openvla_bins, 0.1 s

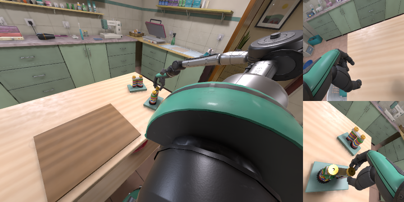R 48 -93 710, -12 77 63, -64 -55 54, 25, tips 15 27 124, 24 68 125, 6 67 125, -10 41 56, -22 42 51. L -606 243 56, 1 61 79, 87 39 -31, 31, tips 15 -15 124, 15 -79 125, 6 -44 74, -10 -40 66, -21 -39 60. Base. Head -61 36. Camera 1294, 12 -77 -63

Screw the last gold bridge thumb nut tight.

127 128 129 133 104 111 72 128 128 128 128 128 128 128 128 128 128 128 128 128 128 128 128 128 128 128 128 128 83 128 128 128 128 128 128 128 128 128 128 128 128 128 128 128 128 128 128 128 128
